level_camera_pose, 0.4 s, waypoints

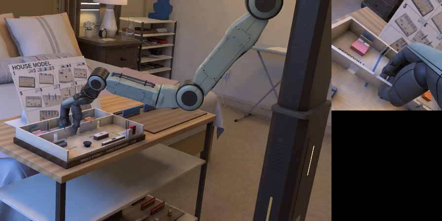R -322 601 1561, -1 100 1, -79 -1 61, 13, tips 20 40 148, 31 72 150, 8 72 150, -13 50 69. Base. Camera 658, 3 30 95, 100 -10 0
R419650640499600501421499561013t500500500i500500500m500500500r500500500 B500500500

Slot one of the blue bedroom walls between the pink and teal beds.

R420646640499600501421498561017t500498501i500503500m500502500r500499509
